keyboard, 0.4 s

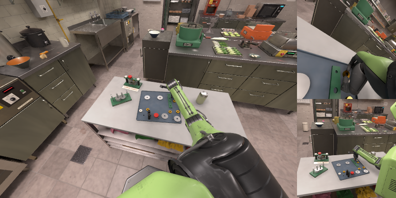R 217 628 592, 9 99 -5, 49 0 87, 9, tips 18 29 107, 18 63 108, 6 43 71, -10 41 63. Head -28 49. Camera 633, 0 75 66, 100 0 0

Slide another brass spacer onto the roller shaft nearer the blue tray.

> a57 r32 s5 q10 x9 thumb -1 -5 2 index -1 4 2 middle 0 0 -4 ring 0 1 -4
